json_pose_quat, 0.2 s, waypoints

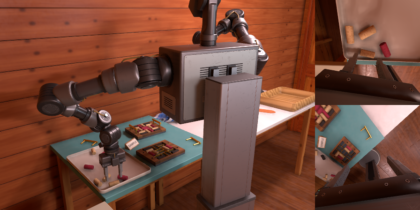R 380 -181 352, 0 0 -100, -27 -96 0, 110. L 234 367 55, 0 0 -100, 6 -100 0, 55. Base. Camera -851 641 766, 86 -40 -32, -43 -90 -1
{"right": {"position": [0.380, -0.181, 0.352], "rotation": [0.002, -0.991, 0.135, 0.000], "gripper": 0.110}, "left": {"position": [0.234, 0.367, 0.055], "rotation": [0.002, 1.000, 0.031, -0.001], "gripper": 0.055}, "base": [0.000, 0.000, 0.000]}

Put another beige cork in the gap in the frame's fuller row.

{"left": {"position": [0.235, 0.366, 0.043]}}
